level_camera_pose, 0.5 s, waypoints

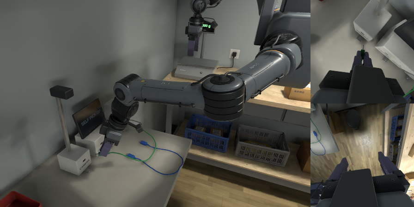R 196 255 1064, 0 100 0, 38 0 93, 94. L -178 528 617, -42 91 -5, -12 0 99, 11. Base. Camera 603, 1 46 89, 100 -2 0
R549564516500600500538500593094 L456632404458591495488500599011 B500500500

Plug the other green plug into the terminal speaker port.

L463632427461591516538500593000
